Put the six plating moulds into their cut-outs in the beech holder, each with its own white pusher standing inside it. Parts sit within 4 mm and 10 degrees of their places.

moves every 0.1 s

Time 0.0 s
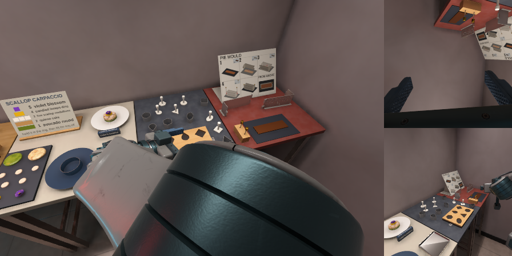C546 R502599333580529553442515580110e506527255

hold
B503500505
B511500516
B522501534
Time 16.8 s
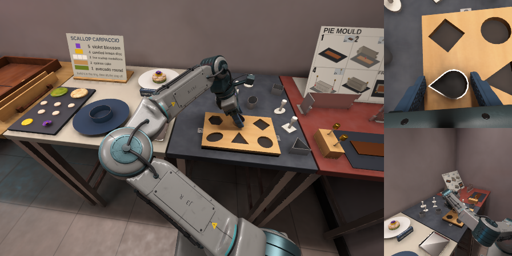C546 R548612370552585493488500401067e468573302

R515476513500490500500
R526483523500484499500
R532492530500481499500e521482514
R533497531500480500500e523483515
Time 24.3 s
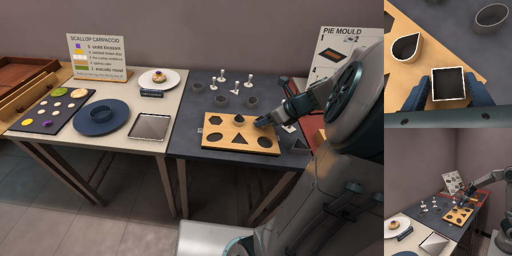C546 R567612368466584543579500561055e545521276

R511477485498504499500
R520482471497507498500
R527490462497509498500
R530496459497510499500e514501457
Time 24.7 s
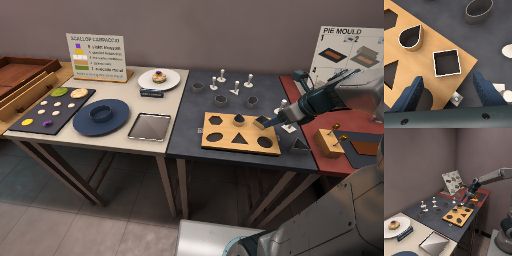C546 R574604358472585544584500554075e549520262

R530501459497510499500
R529502459496509498500
R527503461496509498500
R524506467497508499500
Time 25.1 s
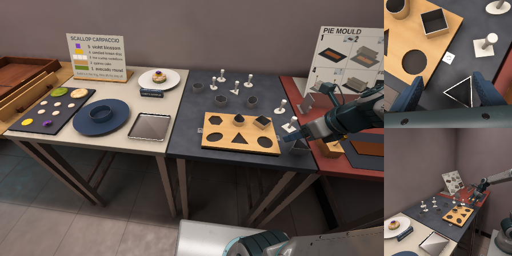C546 R586604341480588543591500542075e553521247

R517511479498506499500
R509513490498503499500
R503509497
hold
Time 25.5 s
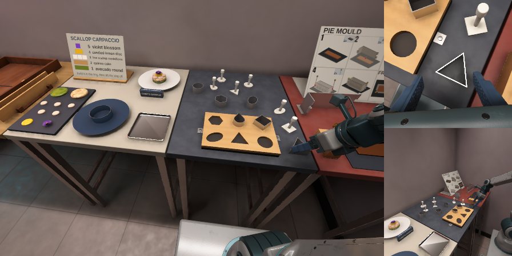C546 R591609335483589542593500537075e553522245

hold
R500500501
R500502502500501500500
R500508507
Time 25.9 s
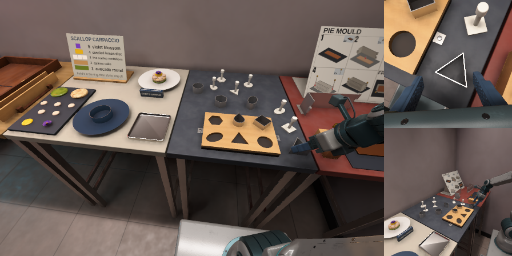C546 R591609336483589542593500537075e553521245

R499515512
R498517512
R498514508
R498509504
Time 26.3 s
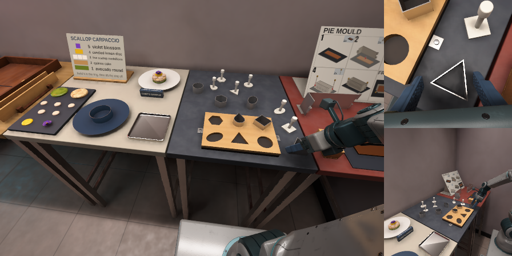C546 R590615340483589542593500537075e552520254

R499506503
R499503502
hold
R500500500
